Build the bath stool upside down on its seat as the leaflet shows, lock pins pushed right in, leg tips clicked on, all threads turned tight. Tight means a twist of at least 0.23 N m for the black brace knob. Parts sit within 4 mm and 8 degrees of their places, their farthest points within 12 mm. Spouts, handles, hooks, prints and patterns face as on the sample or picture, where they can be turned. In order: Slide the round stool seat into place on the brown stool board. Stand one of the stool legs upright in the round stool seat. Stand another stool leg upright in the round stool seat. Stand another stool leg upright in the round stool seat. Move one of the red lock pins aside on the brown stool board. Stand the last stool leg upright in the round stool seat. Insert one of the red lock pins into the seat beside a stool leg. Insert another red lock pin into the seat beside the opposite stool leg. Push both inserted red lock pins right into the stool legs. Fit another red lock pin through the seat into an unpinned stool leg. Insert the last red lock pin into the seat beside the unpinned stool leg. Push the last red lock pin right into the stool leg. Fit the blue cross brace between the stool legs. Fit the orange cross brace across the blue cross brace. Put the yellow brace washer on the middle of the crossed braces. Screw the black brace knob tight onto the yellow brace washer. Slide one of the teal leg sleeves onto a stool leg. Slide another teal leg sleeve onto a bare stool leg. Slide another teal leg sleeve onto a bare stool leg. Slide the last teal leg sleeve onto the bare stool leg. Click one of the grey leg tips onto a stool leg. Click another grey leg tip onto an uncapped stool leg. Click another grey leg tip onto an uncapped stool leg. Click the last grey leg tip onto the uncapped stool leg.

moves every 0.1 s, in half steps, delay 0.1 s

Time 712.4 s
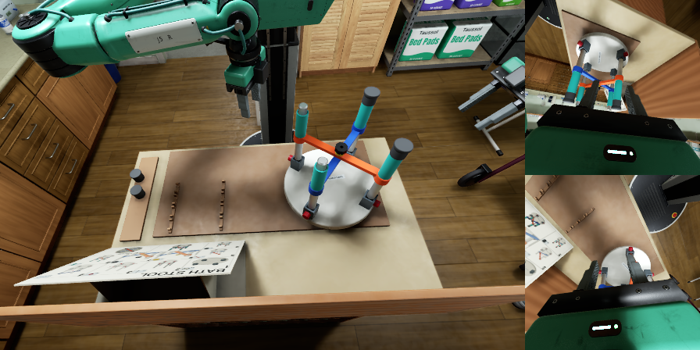C557 R485612372500600499539501592053e392565377 L617615361437576486522500402050e671558459

R377570485500504502500
R377568485
R376568483498504500500e421496600
R376568481498504500500e433488595
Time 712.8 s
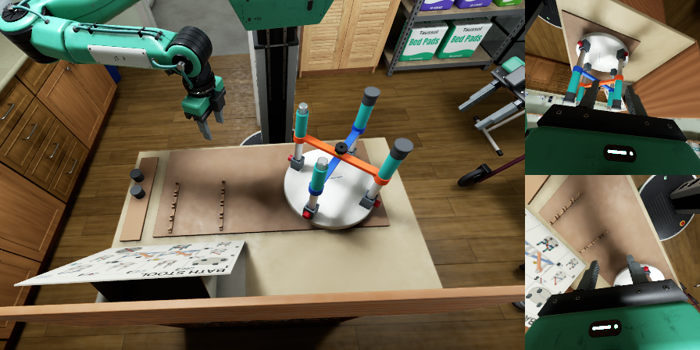C557 R459627368500600500540500592053e370569398 L617614361437576486522500402050e671558459

R376568483
R376568483500504500500
R376568483
R378568482498504500500
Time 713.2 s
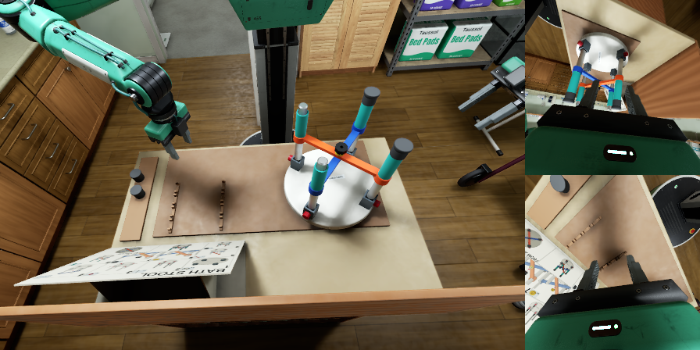C557 R432642364500600500542500591053e357567417 L617614361437577486522500402050e671558459

R378568481
R378568481500504500500
R378568481500504500500
R387568483
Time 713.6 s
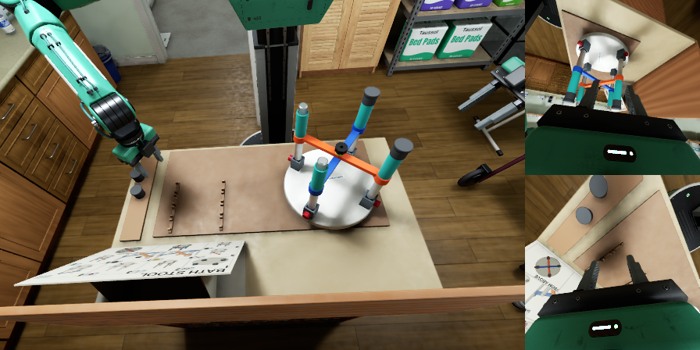C557 R406657360500600500545500590053e353565428 L617614361437577486522500402050e671558459

R400566485499502502500
R430560490
R466548496498502500500e506510484
R489532498
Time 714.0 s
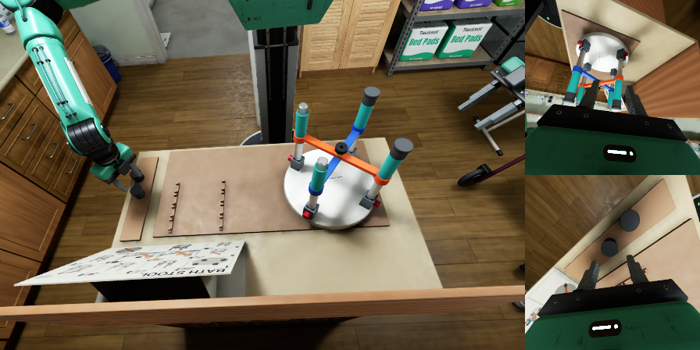C557 R385671357500600500546500589053e353567430 L617614361437577486522500402050e671558459

hold
R500502502
hold
R500500502
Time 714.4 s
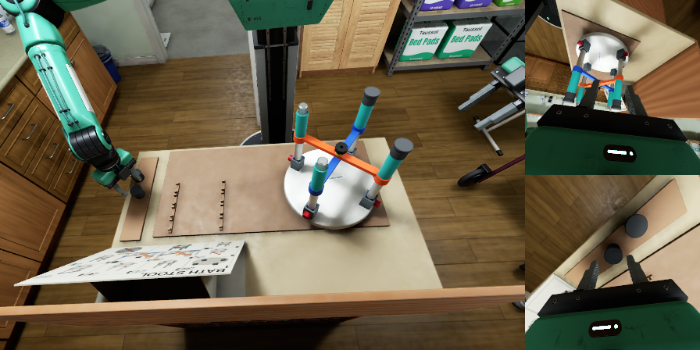C557 R384676357500600499546501589053e353568428 L617614361437577486522500402050e671558459

hold
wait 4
R504498501
hold
R502498501
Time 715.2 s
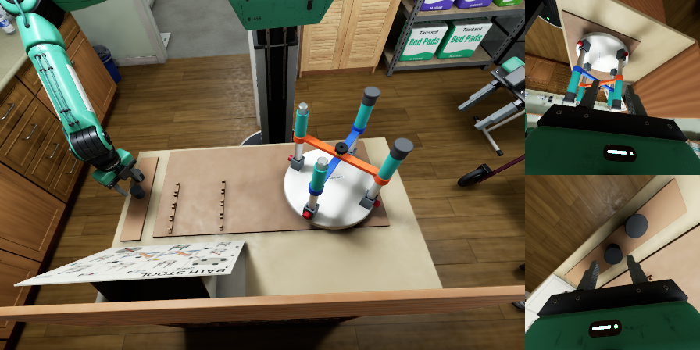C557 R384676357500600500546501589053e353568428 L617614361437577486522500402050e671558459

hold
hold
R497508505
R496518507
R496530507
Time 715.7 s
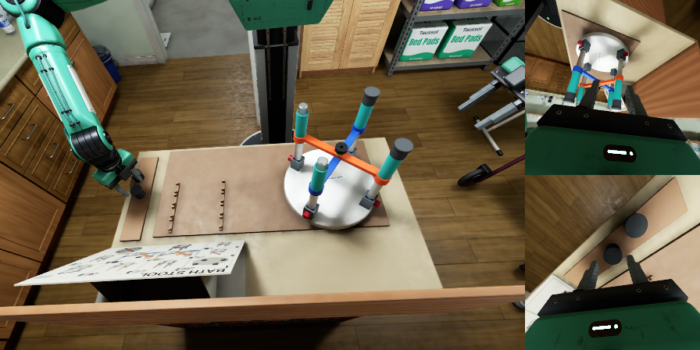C557 R384677357500600499546501589053e353568428 L617614361437577486522500402050e671558459

R495536505502500501500
R497534503
R500526502500500500500
R500514502
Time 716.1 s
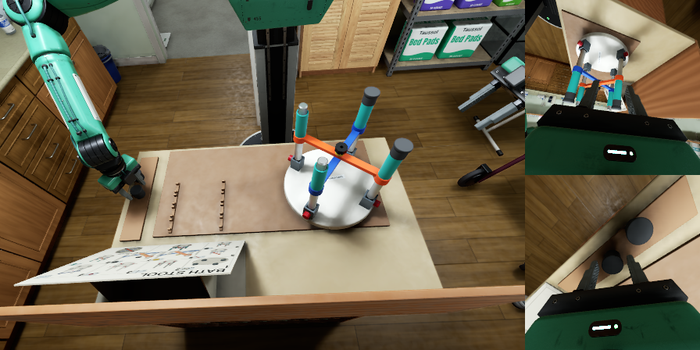C557 R384684358499600501546500589053e355571426 L617614361437577486522500402050e671558459

hold
hold
hold
R500498500500500500460
R498498500500500500460
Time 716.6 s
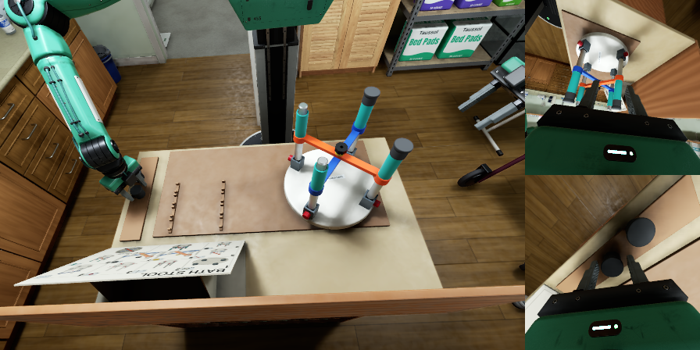C557 R384685358499600500546500589053e355572425 L617614361437577486522500402050e671558459

R500498502500500500460
R500498502500500500490
R500496502500500500490
R500482502498500500490
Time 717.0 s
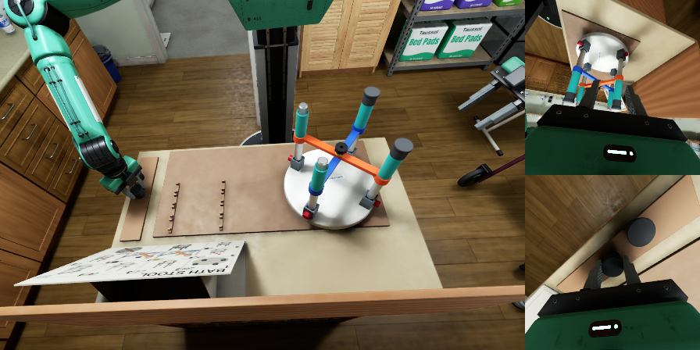C557 R384685358499600501546500589037e355572425 L617614361437577486522500402050e671558459

R506462501
R528440497
R558426494
R590424488502502500500
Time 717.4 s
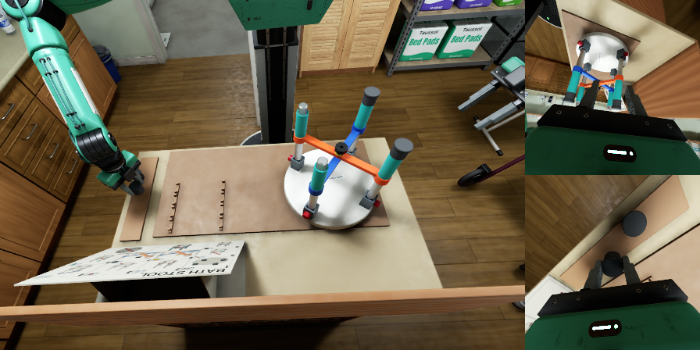C557 R388677357499600500546501589037e354569427 L617614361437577486522500402050e671558459

R612428485502504500500
R621430483e521504450
R624432484500502500500e526504440
R623430482500502500500
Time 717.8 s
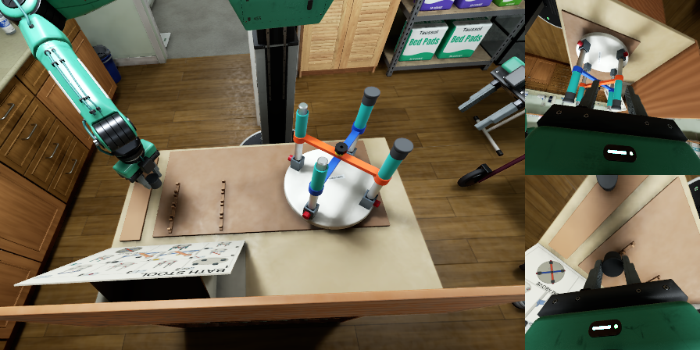C557 R411661353499600500548501588037e356569421 L617614361437577486522500402050e671558459

R621432483500502500500
R623432482
R623432482500502500500
R623430482500504500500e563500412
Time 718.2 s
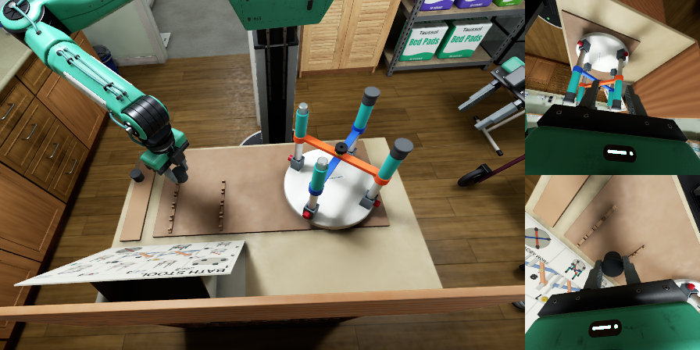C557 R437647349498600500549501587037e364571407 L617614361437577486522500402050e671558459

R621430483
R621432483501502498500
R621432483501502498500
R621432481500502500500
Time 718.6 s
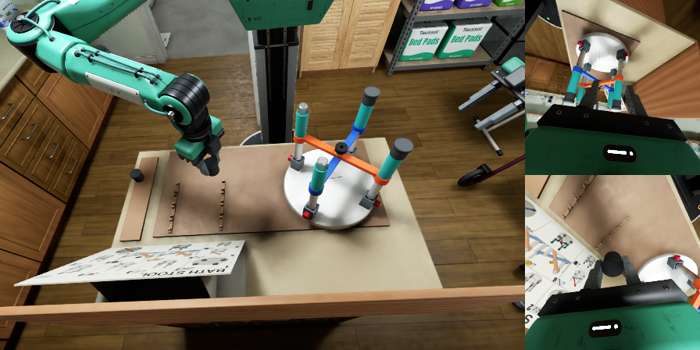C557 R463633345499600500552500586037e378571389 L617615361437577486522500402050e671558459

R621432481500502500500e600480422
R621430483500504500500e604476429
R621430483e610474436
R621430483e614470443
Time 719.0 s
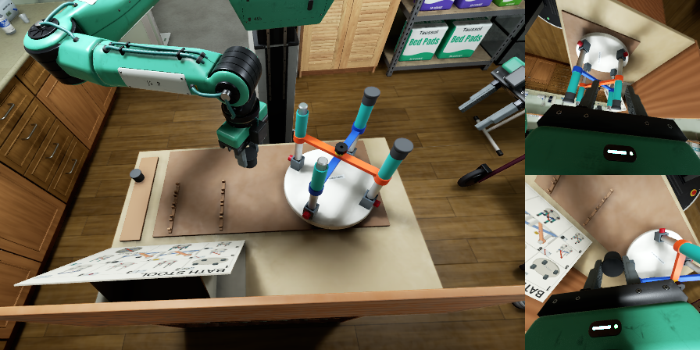C557 R489618340498600500554501584037e399567373 L617614361437577486522500402050e671558459

R619432483500502498500e616470453
R617430482e616464461
R610436485498502499500
R590454488498502500500
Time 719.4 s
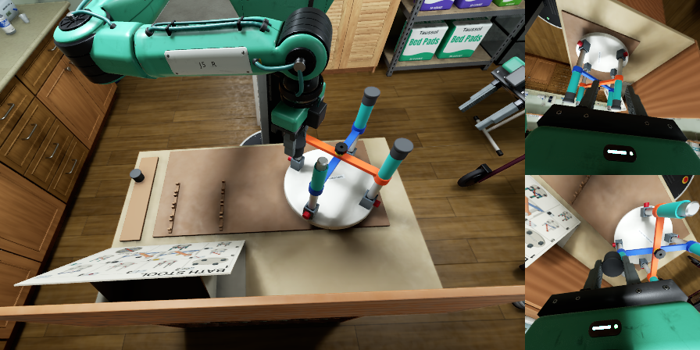C557 R515604336498600500554501584037e423560362 L617615361437577486522500402050e671557459

R568474492
R536502495500502498500
R512520499
R498520500
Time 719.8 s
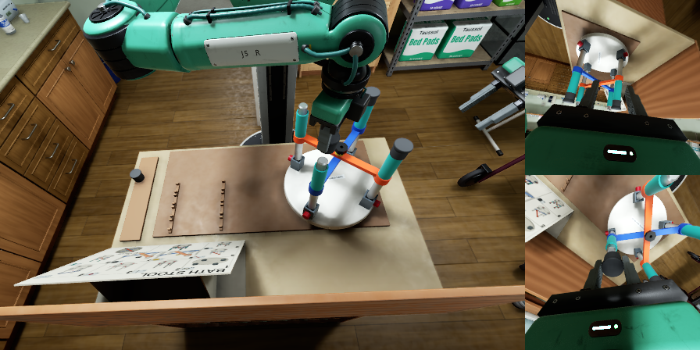C557 R528601334498600500556501583037e439557359 L617615361437576486522500402050e671558459

hold
R499500502
hold
hold
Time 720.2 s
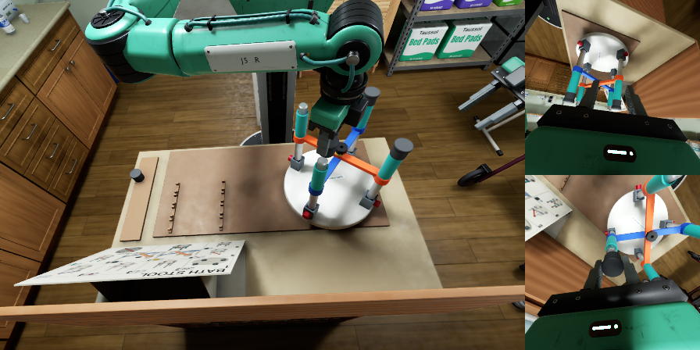C557 R528603334499600500556501583037e439559360 L617615361437576486522500402050e671558459

hold
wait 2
R497498503
R495498503
hold
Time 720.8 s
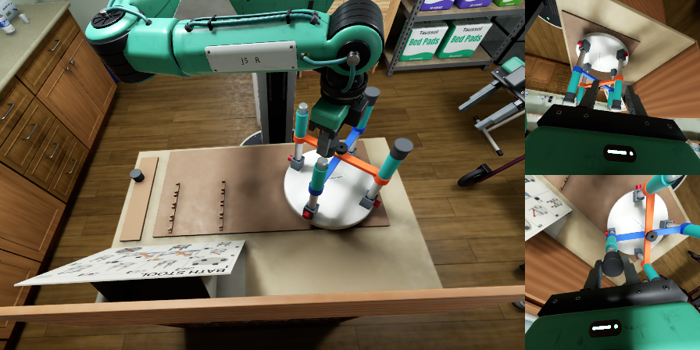C557 R528603334499600500556501583037e439559360 L617615361437576486522500402050e671558459

hold
hold
R496508501
R496518501
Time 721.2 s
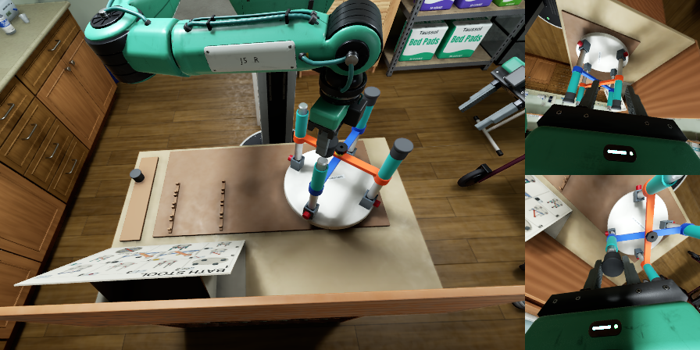C557 R528603334499600500556501583037e438559360 L617615361437576486522500402050e671558459

R496524499
R496526499
R496526499
R496524501
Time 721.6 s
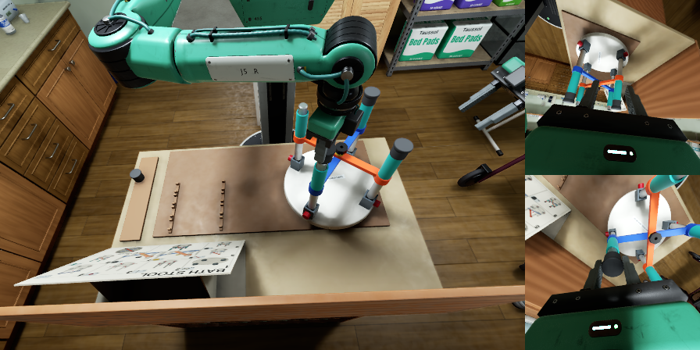C557 R527609334499600500556501583037e438562360 L617615361437576486522500402050e671558459

R498522500
R499520502
R499520502
R497524503
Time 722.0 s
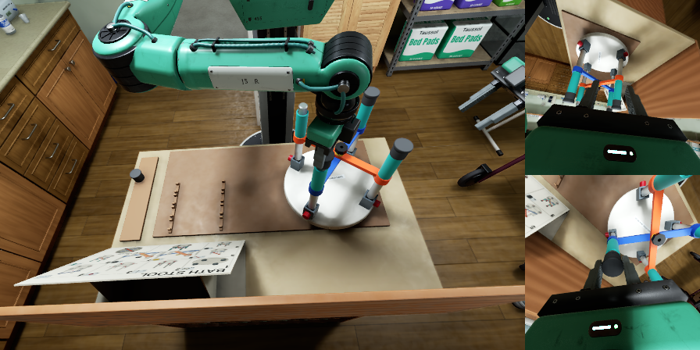C557 R527613333499600499556501583037e438564360 L617614361437576486522500402050e671558459

R497528503e502512501
R496528501e502510501
R496536501e504514501
R496542501
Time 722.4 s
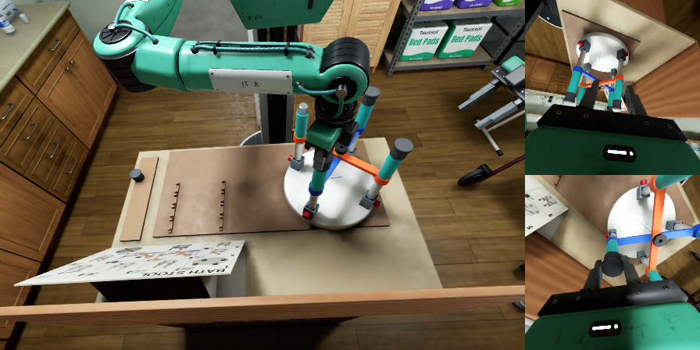C557 R528615334499600499556501583037e438565360 L617614361437576486522500402050e671558459

R496540501
R494544501
hold
hold
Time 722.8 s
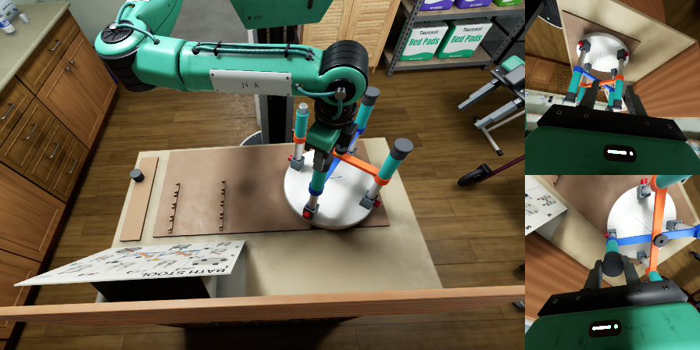C557 R528616334500600499556501583037e438566360 L617614362437576486522500402050e671558458

R496534499
R494524501
R494512501
R495502503
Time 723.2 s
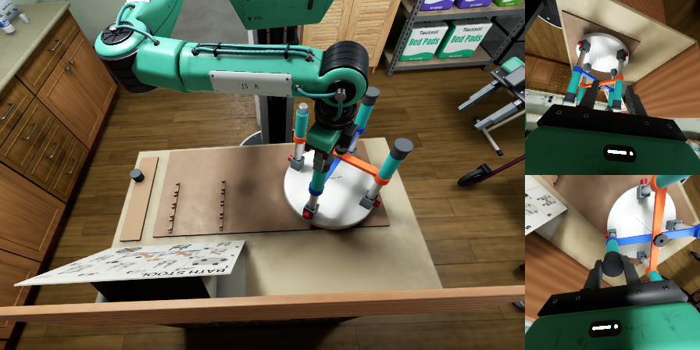C557 R528616333500600499556501583037e438566360 L617615361437576486522500402050e671558458

R495498503
hold
hold
hold
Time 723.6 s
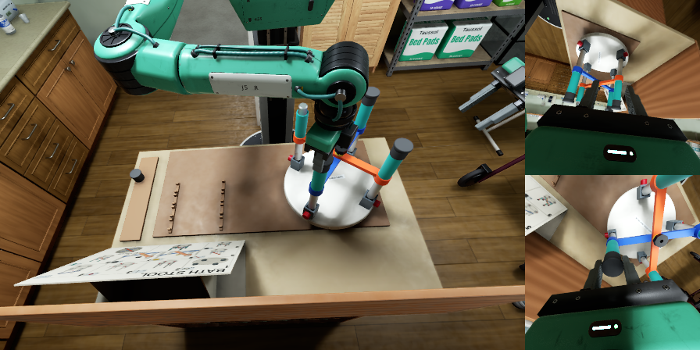C557 R527616333499600500556501583037e438566360 L617615361437576486522500402050e671558459

hold
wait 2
R497498503500500502517
hold
hold
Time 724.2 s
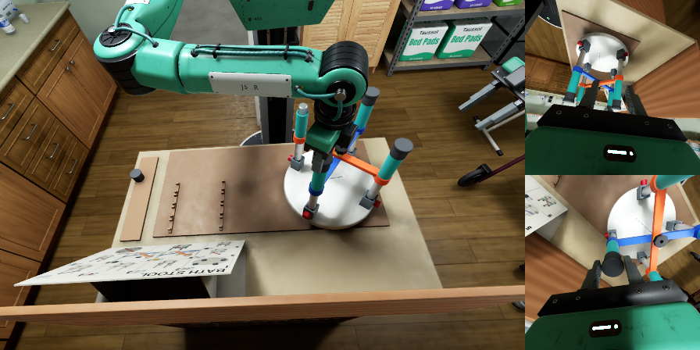C557 R527616333499600500556501583053e437566360 L617614361437576486522500402050e671558459

hold
R499488502
R499472502
R485460506
R460458512
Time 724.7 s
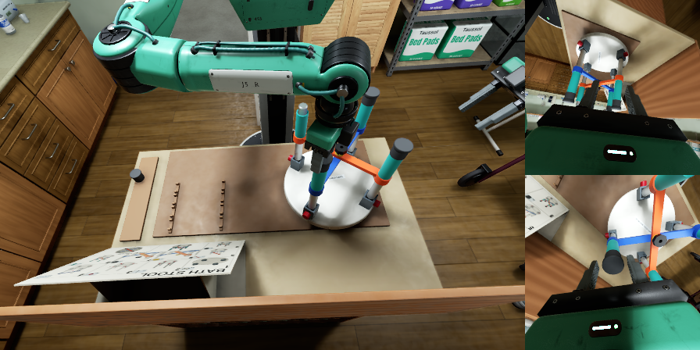C557 R527613333499600500556501583054e438564360 L617615361437576486522500402050e671558459

R425474521500498500500
R392500529e398502521
R375526535500498500500e384510531
R371544536500496500500
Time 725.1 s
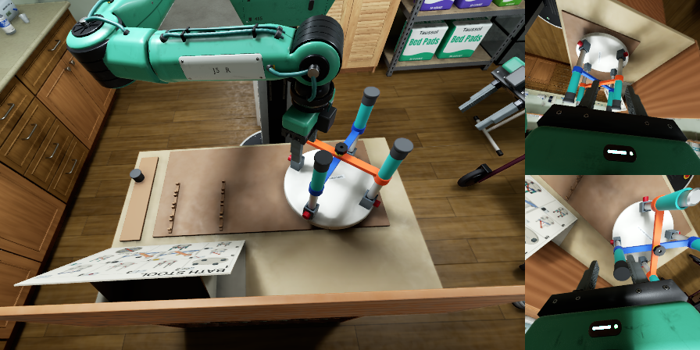C557 R514609337499600499555501583054e424563362 L617615361437576486522500402050e671558459

R375556537
R375556535
R375558537502498500500
R373558537500496500500e395512575
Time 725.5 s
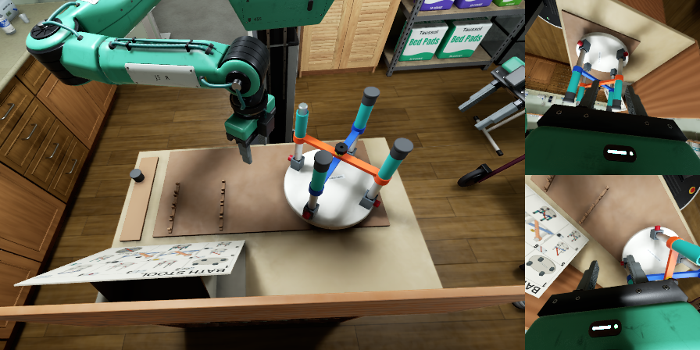C557 R487619344499600499554501584054e398568373 L617614361437576486522500402050e671558459

R373556537
R373554535500498500500
R373558537
R375556535500498500500
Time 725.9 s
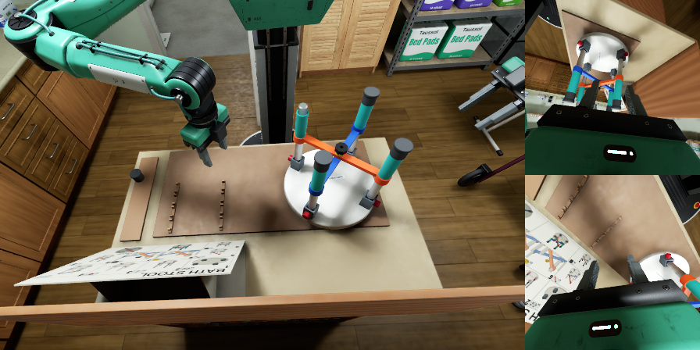C557 R460632351499600499552501586054e376570391 L617614361437576486522500402050e671558459

R377556534500496502500
R375556535
R375556537500498500500
R375556537500498500500
